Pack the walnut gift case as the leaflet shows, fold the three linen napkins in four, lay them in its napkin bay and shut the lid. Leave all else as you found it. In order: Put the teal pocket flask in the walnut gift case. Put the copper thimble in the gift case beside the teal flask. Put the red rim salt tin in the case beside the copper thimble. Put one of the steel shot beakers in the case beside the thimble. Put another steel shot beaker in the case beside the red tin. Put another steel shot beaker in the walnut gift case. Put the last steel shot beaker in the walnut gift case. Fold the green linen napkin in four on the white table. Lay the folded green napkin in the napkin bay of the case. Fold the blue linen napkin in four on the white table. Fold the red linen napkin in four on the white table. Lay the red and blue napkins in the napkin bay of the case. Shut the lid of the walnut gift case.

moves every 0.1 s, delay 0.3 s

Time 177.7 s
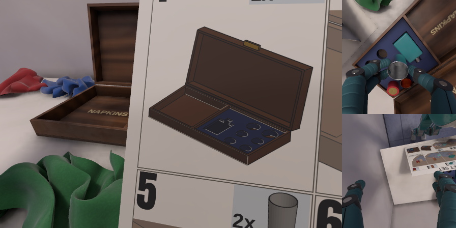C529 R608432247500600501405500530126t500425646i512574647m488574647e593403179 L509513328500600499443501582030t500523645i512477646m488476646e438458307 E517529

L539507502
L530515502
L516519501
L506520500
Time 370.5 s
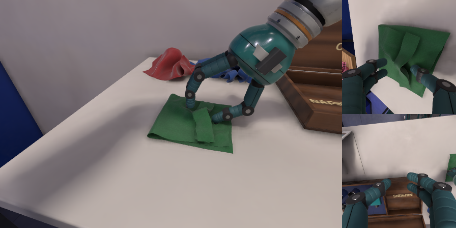C534 R576499285499600500405499533030t500476646i512523646m488523647e611424221 L512539317444582510581557486044t500531646i512470647m488470647e477464296 E514534

L499499501
L499499501
L499498500
hold
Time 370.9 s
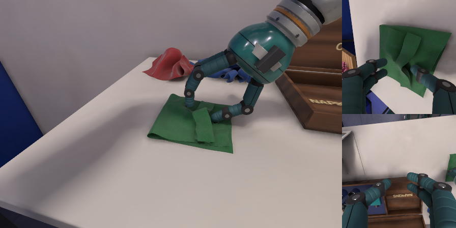C534 R576499285499600500405499533030t500476646i512523646m488523647e611424221 L512539317444582510581557486044t500531646i512470647m488470647e476464296 E514534

L499499500
L499499500
L499498501
hold
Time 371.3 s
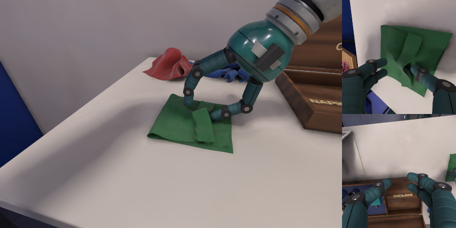C534 R576499285499600500405499533030t500476646i512523646m488523647e611424221 L511539317444582510581557486044t500531646i512470647m488470647e476463296 E514534

L499499500
L499499500
hold
L500499500
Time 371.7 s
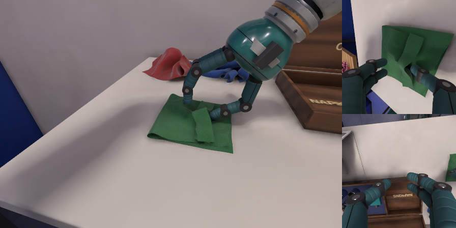C534 R576499285499600500405499533030t500476646i512523646m488523647e611424221 L511538317444582510581557486044t500531646i512470647m488470647e475463297 E514534

hold
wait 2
L502498500t500491500i500509500m500509500
L505495499t500487500i500512500m500512500
L507491498500501498500t500487500i500512500m500512500
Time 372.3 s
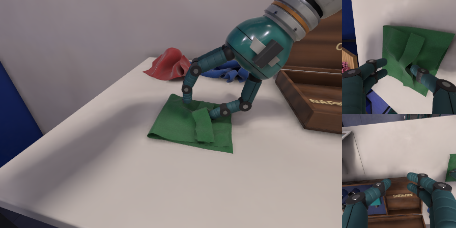C534 R576499285499600500405499533030t500476646i512523646m488523647e611424221 L511538317444582510581557486044t500531646i512470647m488470647e475462297 E514534

L506489498499501496500i500509500m500508500
L502488500498501494500t500493497i500506498m500506498
L499490500498502492500t500496500i500503500m500503500
L497489501499502491500t500495498i500504499m500504499
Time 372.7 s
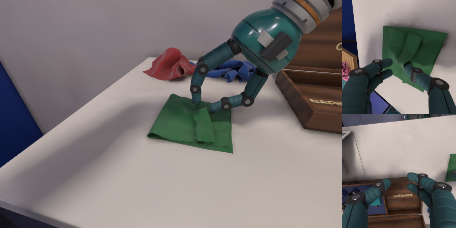C535 R584497285499600500405499530030t500476646i512523646m488523647e620422222 L520532315446584509583554486018t500517646i512482647m488483647e482458294 E514534

L497489500498501491500t500488495i500509497m500509497e480484508
L498490500498501491500t500499500i500501500m500501500
L497491501498502491500t500494498i500505498m500505498
L495494501498502492500t500506503i500498502m500498502
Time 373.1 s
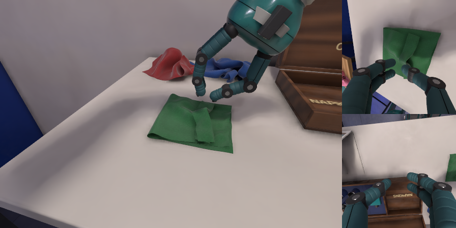C534 R576499285499600500405499533030t500476646i512523646m488523647e611424221 L513530317458590509588543481004t500510643i512488645m488488645e467454301 E514534

L493496502498501492500t500499500i500501500m500501500
L492500502498501491500t500506503i500497502m500497502
L491502502498501491500
L490503502497501491500
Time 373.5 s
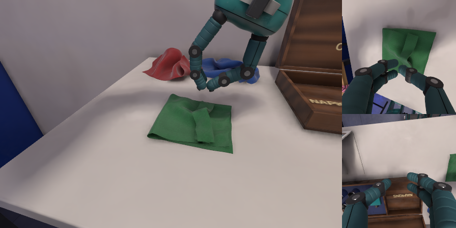C534 R576499285499600500405499533030t500476646i512523646m488523647e611424221 L511527317470595507592531478003t500509644i512490646m488490646e457450304 E514534

L490503502497501491500
L490503502498501492500
L490503502498501492500
L491502502498501491500
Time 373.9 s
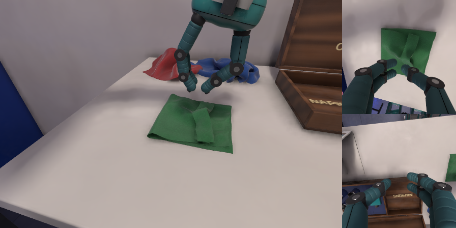C534 R576499285499600500405499533030t500476646i512523646m488523647e611424221 L507528318483598504595517475008t500513646i512488647m488488647e446450307 E514534

L490503502498501491500
L490504502497501491500
L491506502497501492500
L493510502498501494500
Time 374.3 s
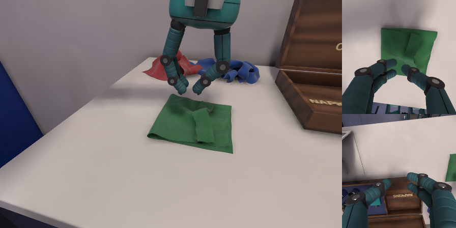C534 R576499285499600500405499533030t500476646i512523646m488523647e611424221 L503529319496600501596505473008t500513646i512488647m488488647e434452308 E514534

L496514501499501495500
L498513501
L499510500
hold
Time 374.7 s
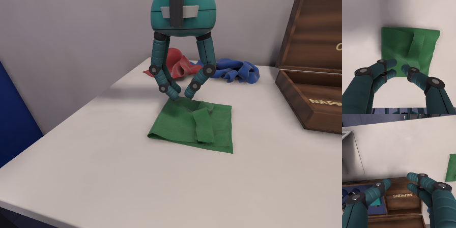C534 R576499285499600500405499533030t500476646i512523646m488523647e611424221 L501533320506600498596494472008t500513646i512488647m488488647e426455309 E514534

hold
hold
L500503500
L500506500
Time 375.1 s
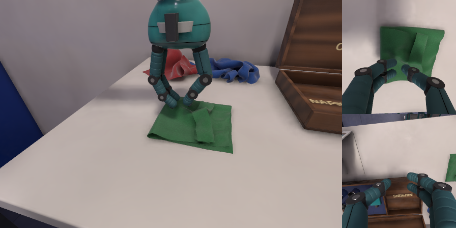C534 R576499284499600500405499533030t500476646i512523646m488523647e611424221 L500536320506600498596493472008t500513646i512488647m488488647e426457309 E514534

L499508500
L499509500
L499510500
L499509500
L500507501
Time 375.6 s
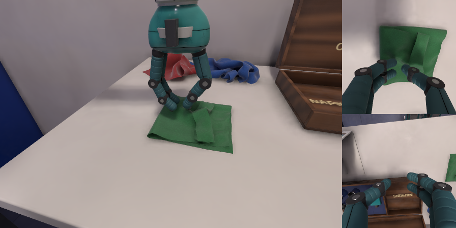C534 R576499285499600500405499533030t500476646i512523646m488523647e611424221 L500538320506600498596494472008t500513646i512488647m488488647e426459309 E514534

L500506501
L500505500
L500505499
L500505500
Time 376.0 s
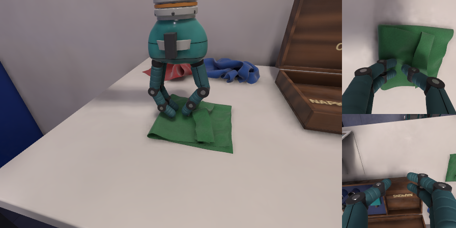C534 R576499285499600500405499533030t500476646i512523646m488523647e611424221 L500542320506600498596494472008t500513646i512488647m488488647e426461309 E514534

L500504500
L500502500
hold
hold
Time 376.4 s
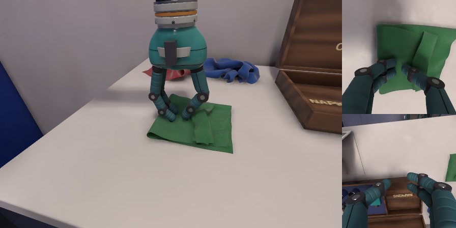C534 R576499285499600500405499533030t500476646i512523646m488523647e611424221 L500544320506600498596494472008t500513646i512488647m488488647e427462309 E514534

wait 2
L501501499t500509500i500489500m500490500
L503501499t500517500i500478500m500479500
L503501499t500525500i500469499m500469499
L503501499t500528499i500460497m500460497
L502502499t500527499i500456494m500455494
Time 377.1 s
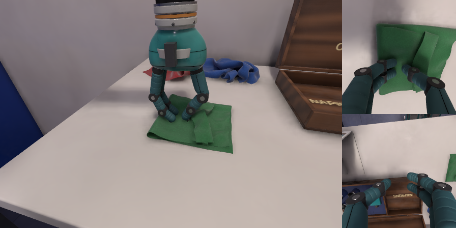C534 R576499285499600500405499533030t500476646i512523646m488523647e611424221 L500544320506600498596494472016t500517646i512484646m488485646e427462309 E514534

L502502499t500520500i500461493m500461493
L503502499t500511500i500474494m500474494
L503500499500500500500i500495500m500497500
L503499499i500514506m500515506
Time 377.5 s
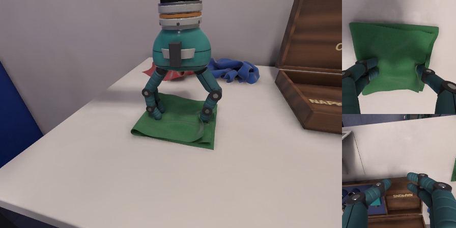C535 R584498285499600500405499530030t500476646i512523646m488523647e620422222 L508542318506600498596494474094t500550646i512439643m488439643e435460306 E514534

L503500500i500519507m500519507
L504501499i500516505m500514505
L504502499500500501500i500512503m500511503
L503503499t500499500i500510502m500509502
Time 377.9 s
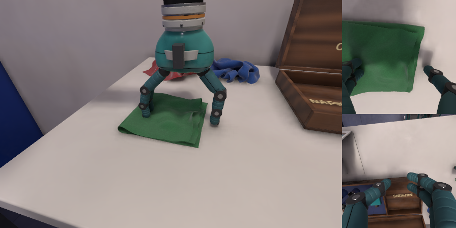C534 R576499284499600500405499533030t500476646i512523646m488523647e611424221 L503544319506600498596494472108t500557646i512431643m488433643e429462309 E514534

L503503498i500509501m500508501
L503503498i500508501m500507501
L504503498m500506501
L504503498t500501500
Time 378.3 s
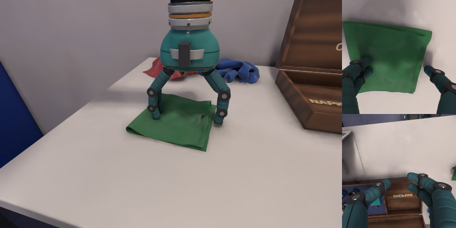C534 R576499285499600500405499533030t500476646i512523646m488523647e611424221 L504544319504600499596496472098t500557646i512442646m488442647e432462309 E514534

L504503498
L503503499
L503503499499500499500i500503501
L504503498
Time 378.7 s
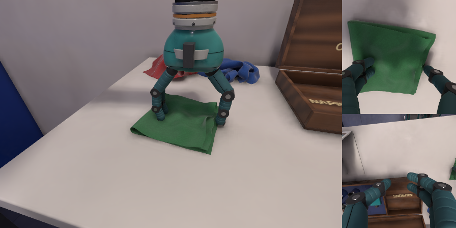C534 R576499285499600500405499533030t500476646i512523646m488523647e611424221 L506544318503600499596496472094t500557646i512446647m488445647e433462309 E514534

L504503498500500499500i500502501m500502500
L504503499
L503503499
L503503498499500499500m500501500
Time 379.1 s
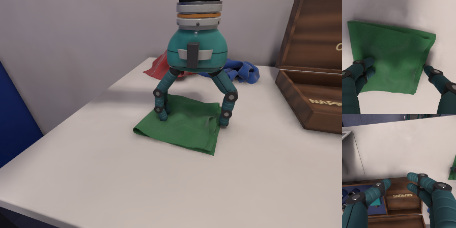C534 R576499285499600500405500533030t500476646i512523646m488523647e611424221 L507544318503600499596497472095t500557646i512445647m488446647e435462309 E514534

L504503498i500503500
L504503498
L504503499i500503500m500500501
L503503499500500500500
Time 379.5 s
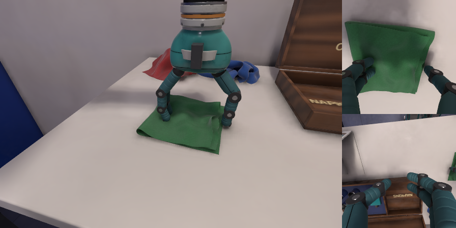C534 R576499285499600500405499533030t500476646i512523646m488523647e611424221 L508544318503600499596497472095t500557646i512444647m488446647e436462309 E514534

L503503498
L504503498m500502500
hold
L502502499i500502501
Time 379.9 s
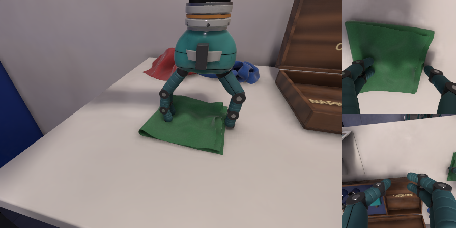C534 R576499285499600500405499533030t500476646i512523646m488523647e611424221 L509544317502600500596498472096t500557646i512445646m488444647e438462309 E514534

hold
hold
hold
R498501502t500494500i500506500m500506500 L500499500
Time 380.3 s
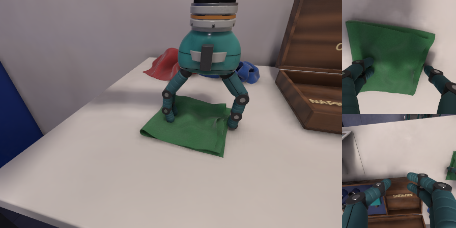C534 R576499285499600500405499533030t500476646i512523646m488523647e611424221 L510544317502600500596498472096t500557646i512444647m488444647e439462309 E514534

R494502504 L500495500
R489504507e493496511 L498487501i500502500m500501500
R484506510e490494515 L496480501500499500500i500499500m500499500
R478508512 L490477502500498500500i500498499e489482499
R473510514 L483477503499496500500
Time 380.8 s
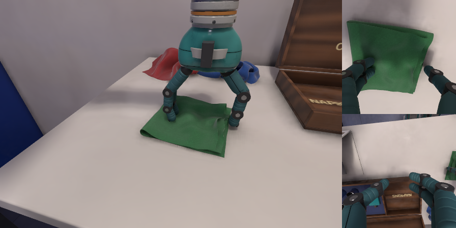C535 R581498286499600500405499530041t500471646i512528646m488528647e618421225 L517539315502600500597498474094t500557646i512446647m488445647e444459306 E514534

R467510515 L474477506500493500500
R463511516 L466480507500492501500
R462511517e475499531 L463481508500491501500
R462512517e473500530 L462481508499491501500
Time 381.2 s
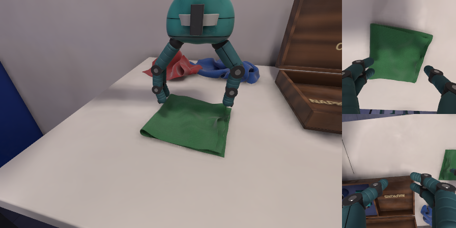C535 R570502292500600499405500530042t500470646i512529646m488529647e611420236 L509529317502600500598498481096t500557646i512445646m488445647e437452305 E514534

R462512517e472502529 L462481508499491501500
R462511517e472505528 L463481508500491501500
R462512517e471507527 L462482508500491501500
R462512517e470507525 L462481508500491501500
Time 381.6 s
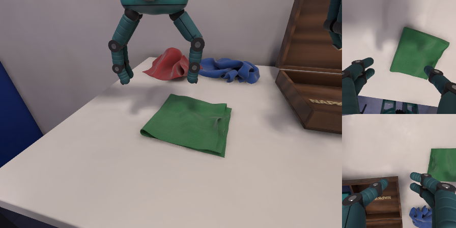C534 R546509300500600500406500533042t500470646i512529646m488529647e592422248 L487523322502600500600498492096t500557646i512444646m488444647e415448306 E514534

R462511516e469507522 L466484506500492501500
R463512514e469510521 L469488504499492501500
R463510514501501501500e469509518 L473490503499493501500
R464512513 L476494501500494501500
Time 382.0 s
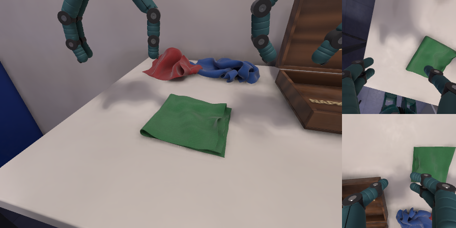C534 R534513306500600499405500531042t500470646i512529646m488529647e583424259 L474514322501600500600499507096t500557646i512444646m488444647e405442295 E514534

R463511513501501500500 L478495500500495500500
R463510513 L478494501500495500500
R464511513500501500500 L478495500500495500500
R465512512500502500500e466515511 L478495500500494500500
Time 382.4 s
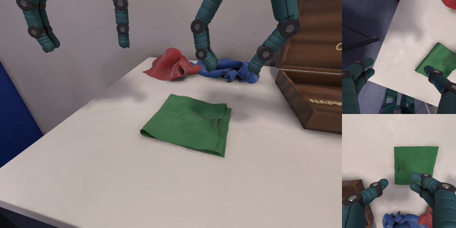C534 R514518314500600500406500534042t500470646i512529646m488529647e565431268 L460512327500600500599500514096t500557646i512444646m488444647e393442296 E514534

R470515511e469515509 L481496501500495500500
R476520509e475517507 L484496501500497501500
R485523505 L489498501500498501500
R493522502 L494499501
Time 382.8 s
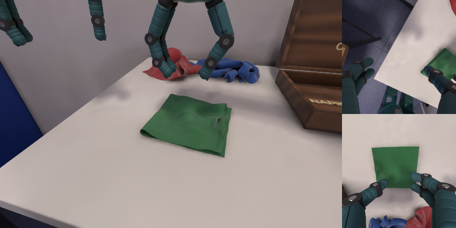C534 R499524320500600500407500536042t500470646i512529646m488529647e550438274 L451509327501600500598499522096t500557646i512444646m488444647e386441291 E514534

R498517501 L497500500
R500511500 L498500500
hold
R500502500
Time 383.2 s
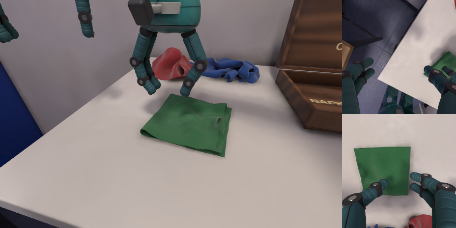C534 R499531318500600500406500534042t500470646i512529646m488529647e550443274 L451507323500600500597500526096t500557646i512444646m488444647e388440284 E514534

hold
hold
R501503499500501501500
R502507499
R503511499500502500500
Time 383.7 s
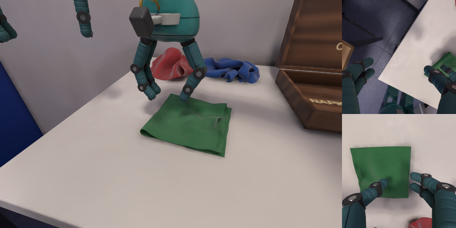C534 R499533319500600500406500534042t500470646i512529646m488529647e550444274 L451507323500600500597500526096t500557646i512444646m488444647e388440284 E514534

R503514499
R502514499500502500500
R502513499e498504501
R501509499
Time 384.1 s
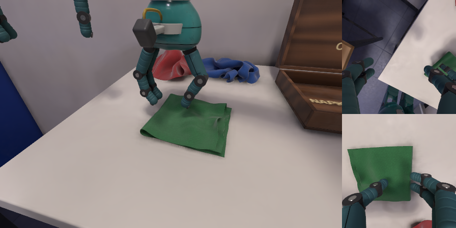C534 R501532318499600500407499536042t500470646i512529646m488529647e552441275 L451503323500600500596500526096t500557646i512444646m488444647e388435283 E514534

R500506499
R500506500
R500506500
R500505500
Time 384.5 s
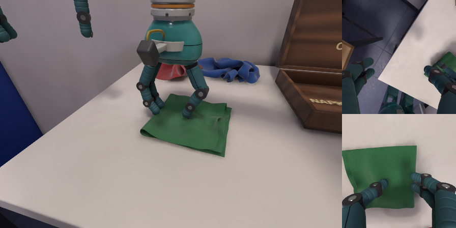C534 R501541318499600500407499537042t500470646i512529646m488529647e551448275 L451507323500600500597500526096t500557646i512444646m488444647e388440284 E514534

R500505500
R500505500
Ri500501501
Ri500502501m500502501 L500500501
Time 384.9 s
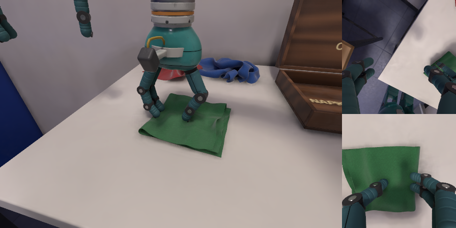C534 R500543318499600500407499537041t500470646i512528646m488528646e550449275 L451507323500600500597500526096t500557646i512444646m488444647e388440284 E514534

hold
Ri500503501m500503501
hold
Rt500506500i500497501m500497501
R502504499i500496501
R504504498t500506500m500496501
R505504498t500506499i500495500m500496500
R505504498t500506500i500495500m500496501
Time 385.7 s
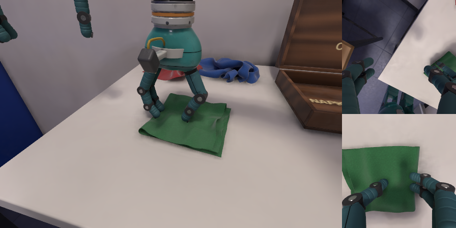C534 R501538318499600501407498537037t500473646i512526646m488527646e551444276 L451503323500600500596500526096t500557646i512444646m488444647e389435284 E514534

R505505498t500506500i500495500m500496500
R505504498t500505500i500495500m500496500
R505504497t500506500i500495500m500496500
R505504497t500505500i500495500m500496501
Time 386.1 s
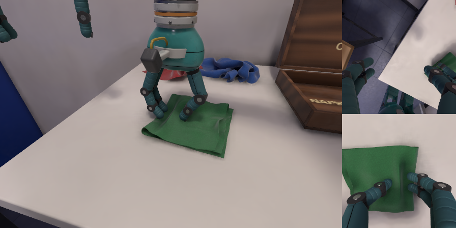C534 R502543318498600501407498537025t500480646i512522647m488523646e552448275 L451507323500600500597500526096t500557646i512444646m488444647e388440284 E514534

R505504498t500505500i500496500
R505504498t500505500i500496501m500497501
R505505498t500505500i500496501m500496501
R505505497t500506500i500496501m500496501
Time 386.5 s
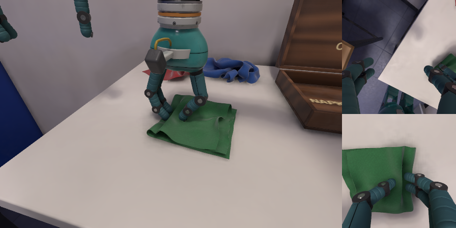C534 R503543317499600501407498537014t500487646i512516646m488518646e553448275 L451507323500600500597500526096t500557646i512444646m488444647e388440284 E514534

R505505497t500506500i500495500m500496501
R506505497t500506500i500495500m500496501
R506505498t500506499i500494500m500495500
R505505498m500495500
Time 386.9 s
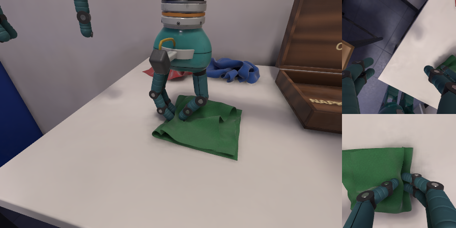C534 R504543317499600501407498537003t500493646i512512647m488513646e555447275 L451507323500600500597500526096t500557646i512444646m488444647e388440284 E514534

Rt500508496i500494497m500495498
Rt500517491i500487494m500488495
Rt500525485i500481490m500482491
Rt500526484i500479490m500481491
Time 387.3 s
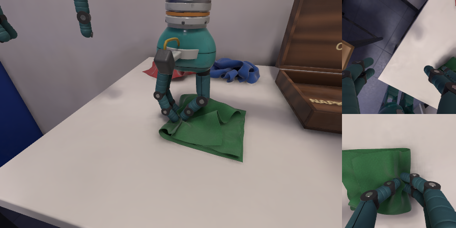C534 R506544318499600501407498537000t500495647i512510648m488511647e556448276 L451508325500600500597500526096t500557646i512444646m488444647e388441285 E514534

hold
R502505499
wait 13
R502502499
R502500499
R501496499
R500493499
